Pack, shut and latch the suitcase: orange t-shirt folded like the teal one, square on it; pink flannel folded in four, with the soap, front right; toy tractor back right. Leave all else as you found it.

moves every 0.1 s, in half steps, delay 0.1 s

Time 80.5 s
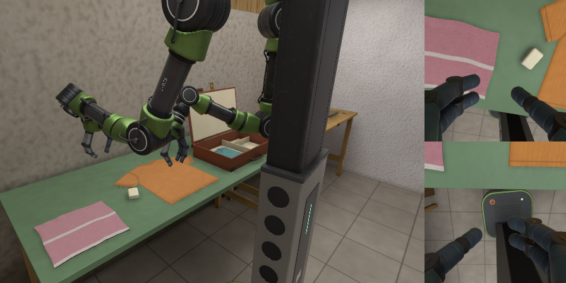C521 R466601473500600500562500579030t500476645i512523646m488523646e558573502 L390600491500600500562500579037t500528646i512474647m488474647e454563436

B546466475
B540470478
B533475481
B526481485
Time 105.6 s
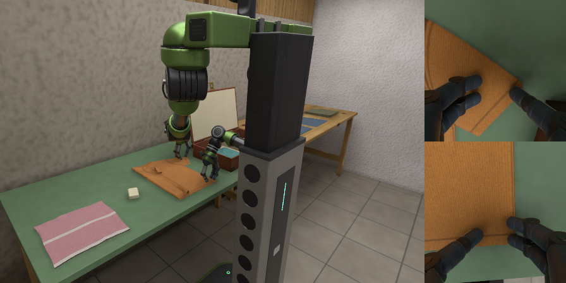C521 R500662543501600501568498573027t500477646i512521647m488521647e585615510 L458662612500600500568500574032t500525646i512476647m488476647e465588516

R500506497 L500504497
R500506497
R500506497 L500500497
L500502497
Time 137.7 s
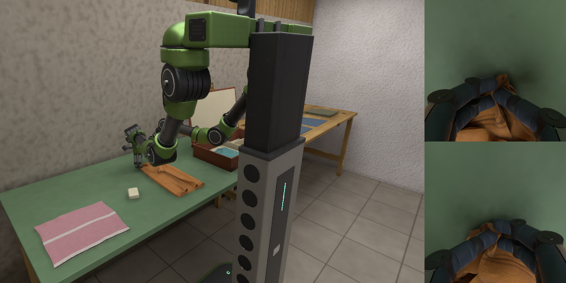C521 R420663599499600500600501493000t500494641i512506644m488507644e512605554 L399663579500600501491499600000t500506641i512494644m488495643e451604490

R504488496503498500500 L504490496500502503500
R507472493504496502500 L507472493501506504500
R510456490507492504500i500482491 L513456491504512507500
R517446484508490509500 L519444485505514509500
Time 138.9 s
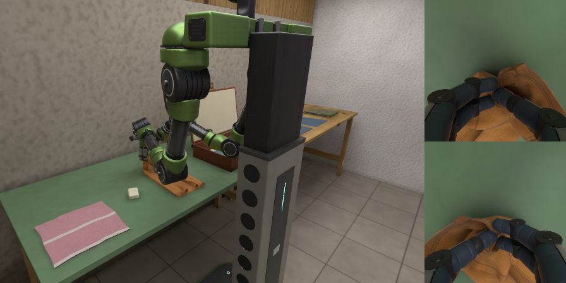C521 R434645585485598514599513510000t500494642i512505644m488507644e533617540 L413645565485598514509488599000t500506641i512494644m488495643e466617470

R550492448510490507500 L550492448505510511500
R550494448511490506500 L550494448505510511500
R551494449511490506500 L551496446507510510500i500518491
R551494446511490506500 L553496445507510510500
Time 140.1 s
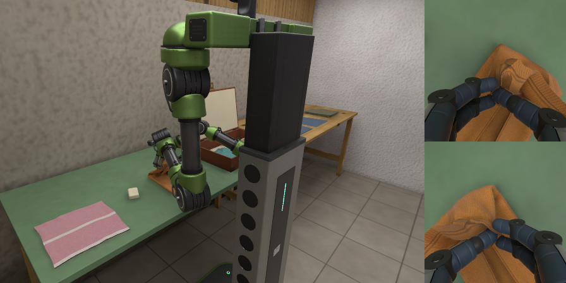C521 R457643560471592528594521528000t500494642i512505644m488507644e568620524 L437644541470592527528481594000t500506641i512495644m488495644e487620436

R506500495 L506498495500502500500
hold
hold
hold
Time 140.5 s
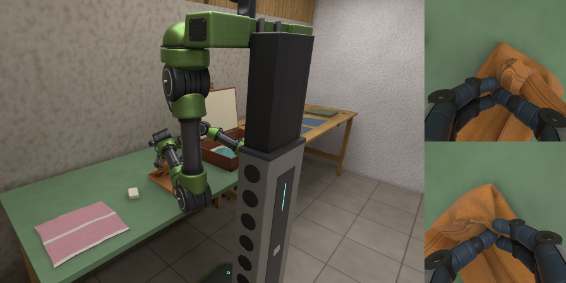C521 R458644560471592528594521529000t500494642i512505644m488507644e569620523 L438643540470592527529482594000t500506641i512495644m488495644e487620435

hold
L501500499
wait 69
R506498495501498501500 L506498495501500501500
R512498489504496502500 L512498489501502504500
R523500478506494503500 L520500478503504506500
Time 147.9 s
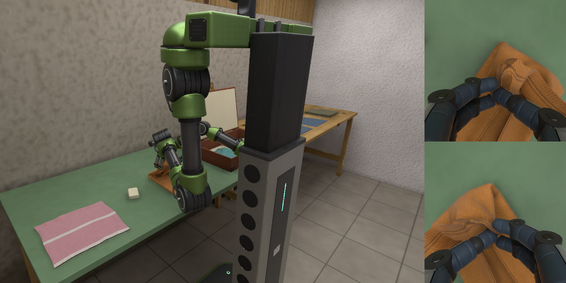C521 R458643560471591528593521529000t500494642i512505644m488507644e570620523 L438644540470591527529481594000t500506641i512495644m488495644e488620434

R534502468508492503500 L529502467503506509500
R542504460511490503500 L540504457504506510500m500518491
R548506455511486503500 L544506450504508510500
R550508453514486503500 L545508449505510511500
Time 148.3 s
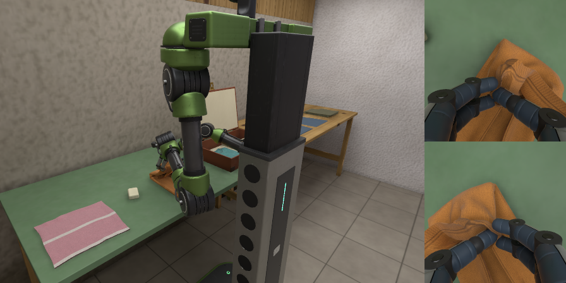C521 R464644554468589531591521535000t500494642i512505644m488507644e581618521 L443644534466589530533481593000t500506641i512495644m488495644e492617423

R550510453514484503500 L545512449505510511500
R548514455514486503500 L545514452505510511500
R548514455513486505500 L544516450504510513500
R547518456513486505500 L543516452504510513500
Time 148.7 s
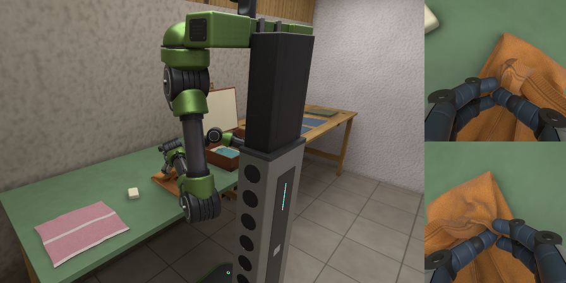C521 R472646546463586536587519544000t500494642i512505644m488507644e594613523 L451646526462586535540481590000t500506641i512495644m488495644e495612409

R545520455513486505500 L543518452504510513500
R544524456514486503500 L541524453502512514500
R542530457513486502500 L540530457502512514500
R538532464513488502500 L535534461501512513500
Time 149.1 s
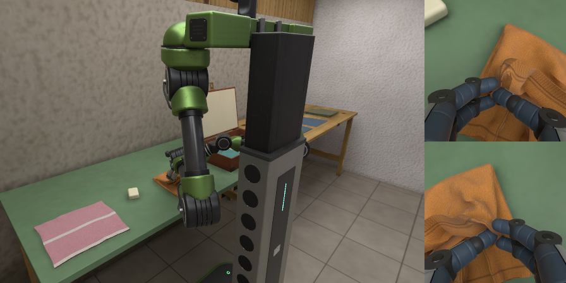C521 R480649539458582539583517553000t500494642i512505644m488507644e605608530 L458649518458582539547483587000t500506641i512495644m488495644e493605396

R534532468510490502500 L531532466501510510500
R525526477508492500500 L522526474501508507500
R515516483 L516518482500506506500
R509510492503498500500
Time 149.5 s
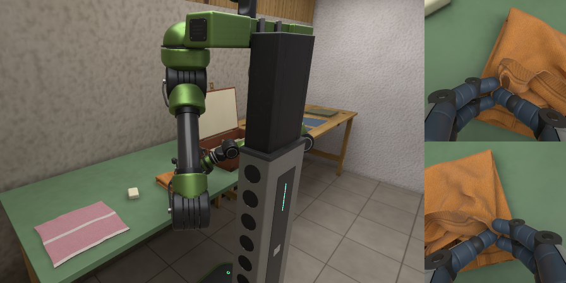C521 R485654534455579541580514559000t500494642i512505644m488506644e608605538 L463655512455579542553485584000t500506641i512495644m488495644e487601389

hold
hold
hold
hold
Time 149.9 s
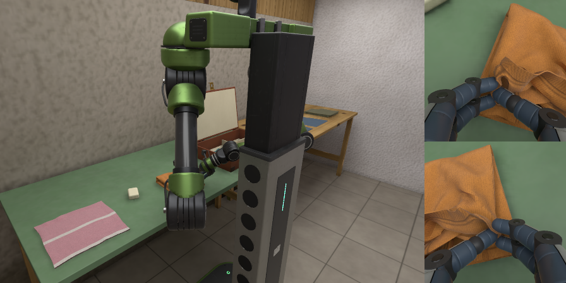C521 R486655533455579542579514559000t500494642i512505644m488506644e608605539 L464655511455579542554486583000t500506641i512495644m488495644e486600388

L500500500
hold
R499500501 L499502501
hold
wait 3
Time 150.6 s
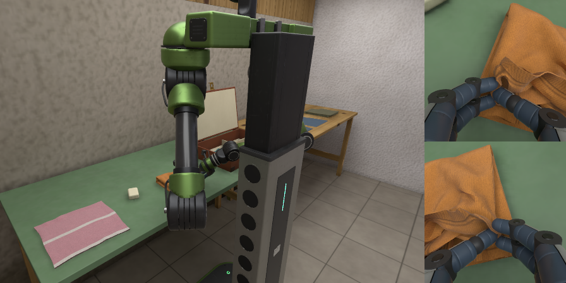C521 R486655533455579542579514559000t500494642i512505644m488507644e608605539 L463656512455579542554486583000t500506641i512495644m488495644e486601389

hold
Rt500520488i500484492m500483492 Lt500480489i500516492m500516492
Rt500515492i500488494m500487494 L499500499t500485493i500512495m500512495
Rt500513493i500490495m500489495 Lt500488495i500510496m500510496
R501500501t500509496i500494497m500493497 L499500496t500492496i500506497m500506497
R504500502t500498501i500504501m500502501 L499500496t500503501i500497500m500497500
R506500503t500491503i500510502m500508502 L497500494t500510503i500491502m500491502
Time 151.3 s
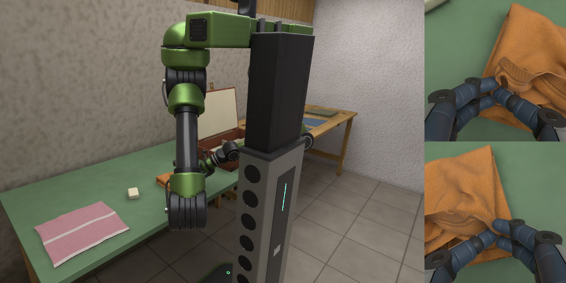C521 R486655533455579542579514559000t500493642i512506644m488507644e609604539 L463656511455579542554486583000t500506642i512493645m488494645e487600388

R506500503t500489503i500511502m500509502 L497500494t500511504i500491502m500491502
R507500504t500488503i500511502m500511502 L497500491t500512503i500490502m500489502
R508502503t500493502i500506501m500506501 L496500490t500506501i500494501m500494501
R513502502499498496500t500495500i500504500m500505500 L498500486497500497500t500505500i500495500m500495500
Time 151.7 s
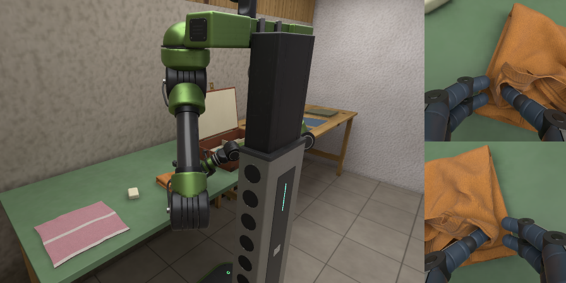C521 R487656534455579542579514559019t500481646i512518647m488517647e610604538 L463656510455579542554486583018t500518646i512483647m488483647e489599387

R517502498496496493500t500497500i500503500m500503500 L502500482493502496500i500497500m500497500
R530500491493496487500 L512500472489504491500t500503500i500497500m500497500
R541502486491494484500i500502500m500502500 L520500462483506488500
R540500487488494478500t500499500 L517500459481506485500
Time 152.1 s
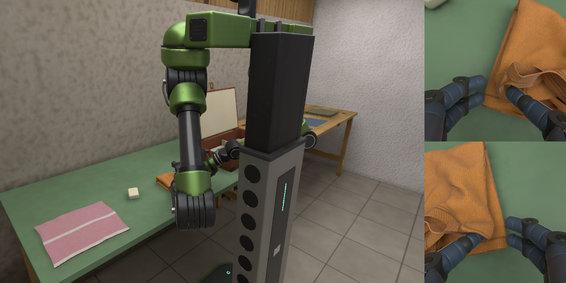C521 R492656533459583538579511561025t500479645i512520647m488520647e613602538 L464656505459583538555489583025t500522646i512480647m488480647e493598386

R534498495485494475500 L510498464478506482500i500499500
R525490504482492475500 L502490473477508481500
R520482509480492475500 L496480479477508478500
R514470512480492475500 L492470483477508478500
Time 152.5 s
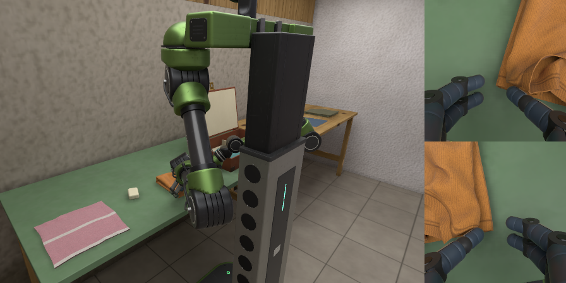C521 R497655532470591528577506563026t500478645i512521647m488521647e614602526 L465655499470591528557494582026t500522646i512479647m488479647e505598390

R511462514480492475500 L489464483477508478500
R511460514481492477500 L486460485478508480500
R511460514482492478500 L486462485479506481500
R508468512486494483500 L489468488483504485500
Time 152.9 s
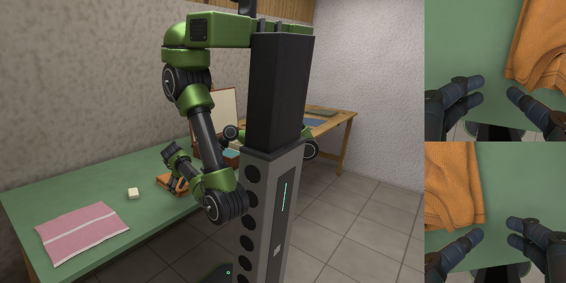C521 R500648534482597516575503566026t500478645i512521647m488521647e605606514 L464648496482597517560497580026t500522646i512479647m488479647e513604403

R505478509491498487500 L492478491488502490500
R501488504 L496488496
R501496501499500496500
R500498500
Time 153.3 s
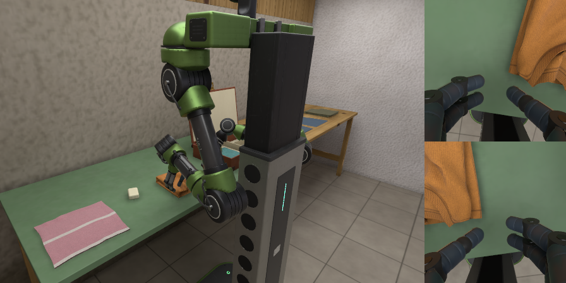C521 R500646535487598512574502567026t500478645i512521647m488521647e600609512 L463646495487598512561498579026t500522646i512479647m488479647e512607408

hold
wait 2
R500494500 L500494500
R500484500e501484499 L500484500e500486503
R500472500e501468499 L500470500e500470503
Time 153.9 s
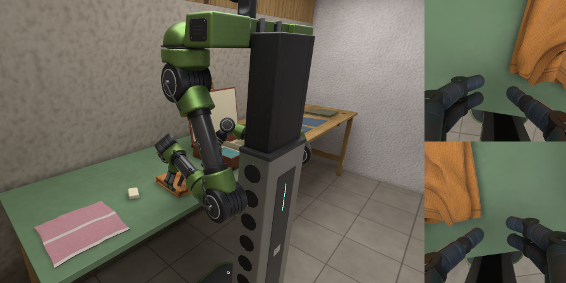C521 R501645535487598512574501567026t500478645i512521647m488521647e600609512 L463645495487598512561498579026t500522646i512479647m488479647e512607408

R500458500e501454499 L500458500e500456503
R500448500e499450499 L500448500e499452501
R500440500e497450500 L500440500e497452503
R499438501e497450500 L500438500e497452503
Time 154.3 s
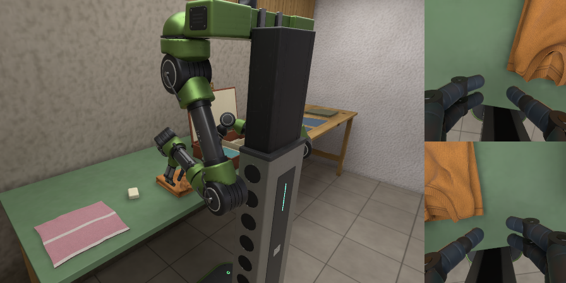C521 R501636535487598512574501567026t500478645i512521647m488521647e600601512 L463636495487598512561498579026t500522646i512479647m488479647e512599408

R500442500e497450500 L500444500e500450503
R500446500e500450500 L500448500e500450503
R500452500e501448499 L500452500e500450503
R500450500e500448500 L500450500e499450501
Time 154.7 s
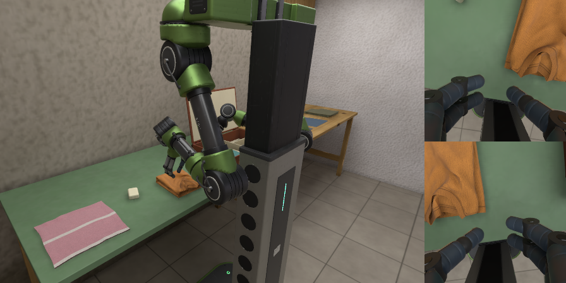C521 R500626535487598512574501567026t500478645i512521647m488521647e599592512 L463626495487598512561498579026t500522646i512479647m488479647e512590408

R500452500e501448499 L500452500e500448500
R500450500e500448500 L500450500e500448500
R500448500e500448500 L500448500e500448500
R500446500e500448500 L500446500e499448501
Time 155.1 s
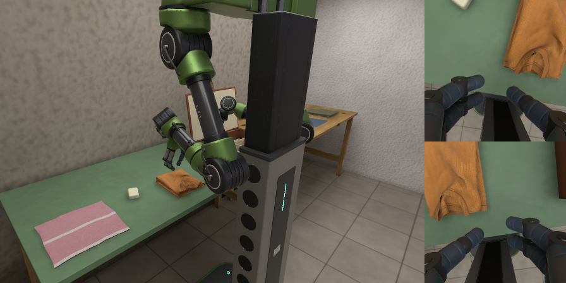C521 R501618535487598512574501567026t500478645i512521647m488521647e599583512 L463618495487598512561498579026t500522646i512479647m488479647e512581408

R500446500e500448500 L500446500e499448501
R500450500e501448499 L500448500e500448500
R500452500e501448499 L500452500e500448500
R500452500e501448499 L500452500e501448501
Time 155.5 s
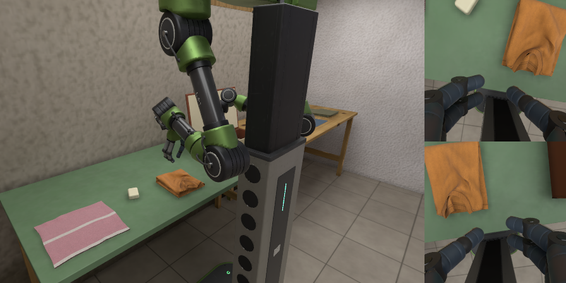C521 R500609535487598512574501567026t500478645i512521647m488521647e599574512 L463608495487598512561498579026t500522646i512479647m488479647e512572408

R500448500e500448500 L500450500e501448501
R500448500e500448500 L500448500e501448501
R500450500e500448500 L500450500e500448500
R500458500e503446500 L500456500e501448499
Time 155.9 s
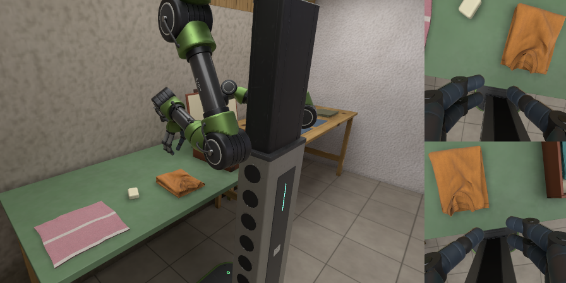C521 R501600535487598512574501567026t500478645i512521647m488521647e599565512 L463600495487598512561498579026t500522646i512479647m488479647e512563408

R500468500e504454499 L501468499e501454499
R500480500e503470500 L501482499e501472499
hold
hold
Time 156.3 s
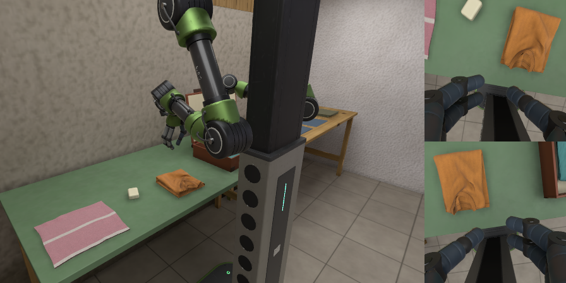C521 R501596535487598512574501567026t500478645i512521647m488521647e600559512 L463596495487598512561498579026t500522646i512479647m488479647e512557408

hold
R500500503 L498500504t500501500i500499500m500499500
R501504507 L498502507t500503500i500497500m500497500
R504508513499500499500 L498508516499496499500
R506512519 L498512521497494497500t500503500i500497500m500497500
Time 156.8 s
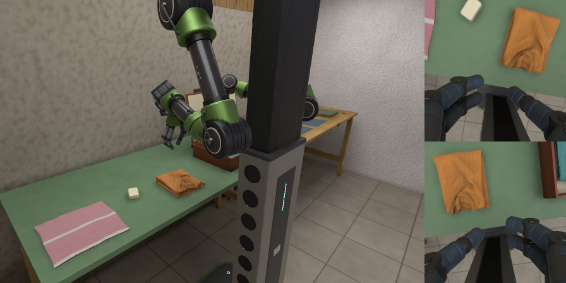C521 R501596536487598512574501567026t500478645i512521647m488521647e599559511 L463596496487598512561498580030t500524646i512477647m488477647e511558408

R508516526497500497500 L498518530497492497500t500503500i500497500m500497500
R509520530497500497500 L498520532499490496500t500503500i500497500m500497500
R509522533497500497500 L497522535499490496500t500504500i500496500m500496500
R510522531497500497500 L497524535499490496500
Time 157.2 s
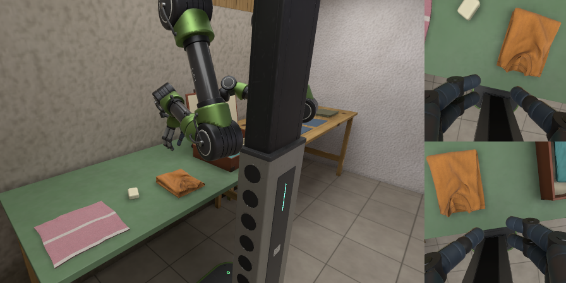C521 R502600541489599510574501567026t500478645i512521647m488521647e595560506 L463600501489599510556498583037t500528646i512473647m488474647e505560410

R510520531497500497500 L497524535499490496500t500505500i500495500m500495500
R512520530497500497500 L498526532499490499500t500503500i500497500
R510520529497500497500 L498526532499490499500t500505500i500495500m500495500
R510520529497500497500 L499526531497490497500t500503500i500497500
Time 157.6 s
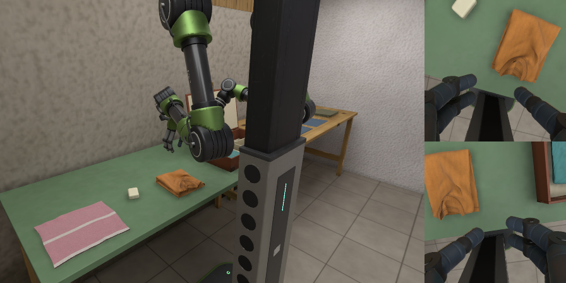C521 R504603547490599509574501567026t500478645i512521647m488521647e590561502 L462604507490599508551499586046t500532646i512469647m488469647e500563413

R509518527497500497500 L499526531499488496500t500505500i500495500m500495500
R509518527497500497500 L499528531499488496500t500503500m500497500
R511518526497500497500 L499528528499490496500t500505500i500494500m500495500
R511518526499500496500 L498528530500490497500t500503500i500497500
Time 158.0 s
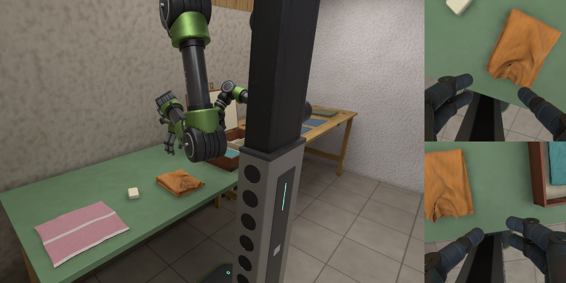C521 R506607551492599507574502567026t500478645i512521647m488521647e585562500 L462609513492600506545498589055t500537646i512464647m488465647e496565417

R509518524499500496500 L499528528500490497500t500505500i500495500m500494500
R509518524499502496500t500499500i500501500m500501500 L499530528499490496500m500496500
R509518524497502497500 L499530525497490497500t500506500i500494500m500494500
R509516524497500497500 L499530525497490497500t500504500i500496500m500497500
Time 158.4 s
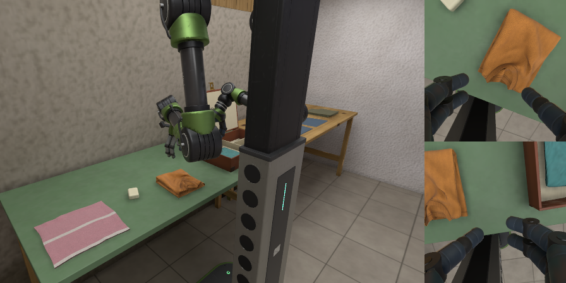C521 R507610556494600506574501567027t500477645i512522647m488522647e581564500 L462615518494600504539498592065t500542646i512459647m488459647e493566421

R509516522497500497500 L501532524497490497500t500505500i500494500m500495500
R508516520497500497500 L501532524500490497500t500504500
R509516519497500497500 L499532523500488497500t500505500i500495500m500494500
R509516519497500497500 L499532523500488497500t500504500i500496500
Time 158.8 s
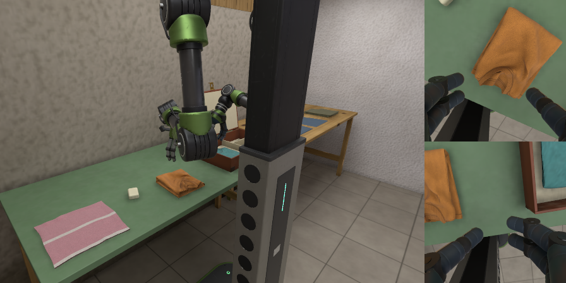C521 R509613559496600503574501567028t500477646i512522647m488522647e577565501 L462620522495600503533499594076t500547646i512454647m488454647e491568424

R508516520497500497500 L499532523499490496500t500505500i500495500m500495500
R509516519497500497500 L499532523499490496500t500505500i500495500m500496500
R508514517499500496500 L499534520497490497500t500505500i500495500m500495500
R508514517499500496500 L499534520497490497500t500505500i500495500m500495500
